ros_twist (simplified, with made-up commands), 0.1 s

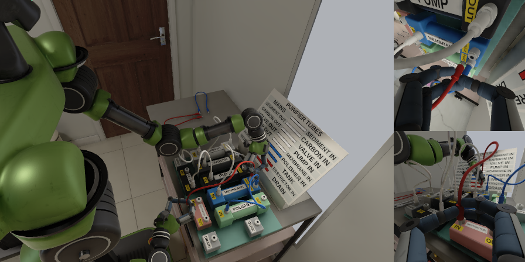R 343 -57 973, 89 44 8, 44 -90 9, 4, tips 0 -9 125, 12 11 131, -12 12 132. L 633 -57 981, -41 -53 -74, 90 -9 -43, 0, tips 0 6 126, 12 -15 132, -12 2 126. Base. Camera 199 -462 1757, 28 66 -70, 92 -39 1

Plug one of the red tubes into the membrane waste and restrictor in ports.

right_twist: {linear: {x: 0.000, y: 0.007, z: -0.003}, angular: {x: 0.00, y: 0.00, z: 0.00}}
right_gripper: {position: 0.000}
right_thumb: {thumb_x: 0.000, thumb_y: 0.000, thumb_z: 0.000}
right_index: {index_x: 0.000, index_y: 0.000, index_z: 0.000}
right_middle: {middle_x: 0.000, middle_y: 0.000, middle_z: 0.000}
left_twist: {linear: {x: 0.000, y: 0.006, z: -0.005}, angular: {x: 0.00, y: 0.00, z: 0.00}}
left_gripper: {position: 0.000}
left_thumb: {thumb_x: 0.000, thumb_y: 0.000, thumb_z: 0.000}
left_index: {index_x: 0.000, index_y: 0.000, index_z: 0.000}
left_middle: {middle_x: 0.000, middle_y: 0.000, middle_z: 0.000}
cmd_vel: {linear: {x: 0.000, y: 0.000}, angular: {z: 0.00}}
